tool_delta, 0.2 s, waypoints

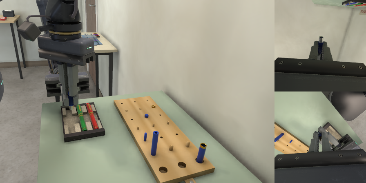R -145 213 439, -1 100 0, -94 -1 34, 8. L -144 239 438, 35 0 -94, 94 0 35, 10. Base. Camera 374, 3 43 90, 100 -6 0

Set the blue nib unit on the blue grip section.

R500500500500500500515 L500500500500500500490 B500500500
